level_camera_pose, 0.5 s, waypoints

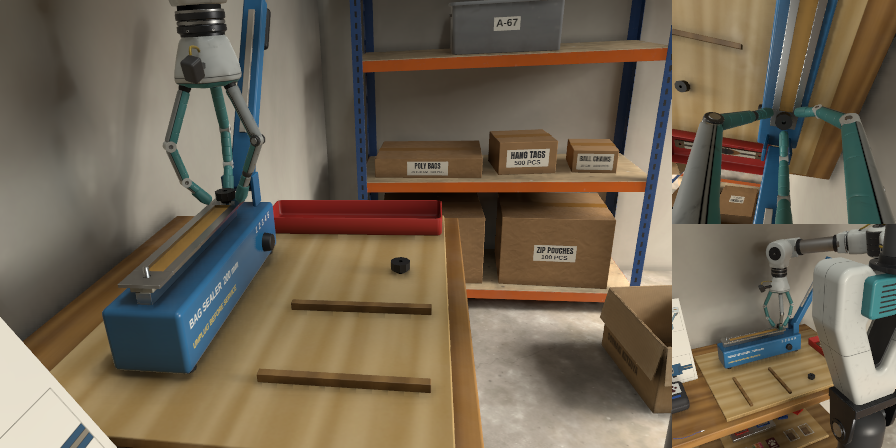R -165 219 703, 0 100 0, -88 0 48, 37, tips 0 -25 199, 22 12 199, -22 12 199. Base. Camera 349, -2 36 93, 100 6 0
R459555426500600500412500548037t500500500i500500500m500500500 B500500500

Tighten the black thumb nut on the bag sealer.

R459555426500600500412500548005t500518497i480489495m520489495
